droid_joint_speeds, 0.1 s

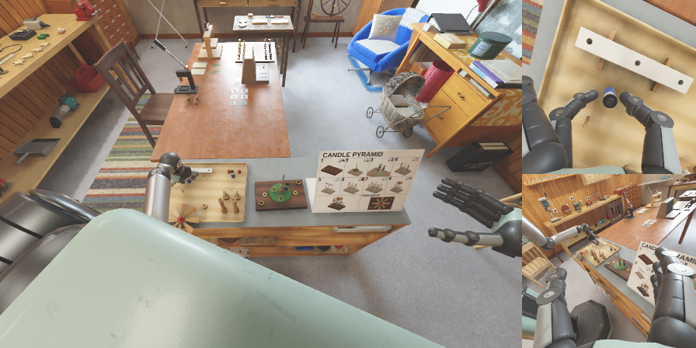R joints -29 68 32 116 -55 45 144, 426 -282 445, 25 93 -27, 94 -30 -14, 126, tips 0 -75 145, 23 74 147, 0 74 147, -23 74 147. L joints 1 13 36 81 -27 -70 121, 452 560 35, 22 18 -96, 65 -76 1, 31, tips 0 25 145, 23 -102 129, 0 -24 147, -23 -102 129. Torso joints 870. Base. Head 22 56. Camera 119 26 835, 52 21 -83, 38 -93 0

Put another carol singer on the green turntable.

[0.00, 0.00, 0.00, 0.00, 0.00, 0.00, 0.00, 0.00, 0.000, 0.000, 0.000, 0.000, 0.000, 0.000, 0.000, 0.000, 0.000, 0.000, 0.000, 0.000, 0.00, 0.00, 0.00, 0.00, 0.00, 0.00, 0.00, 0.83, 0.000, -0.020, 0.000, 0.000, 0.000, 0.000, 0.000, 0.016, 0.000, 0.000, 0.000, 0.000, 0.000, 0.000, 0.000, 0.00, 0.00, 0.00]
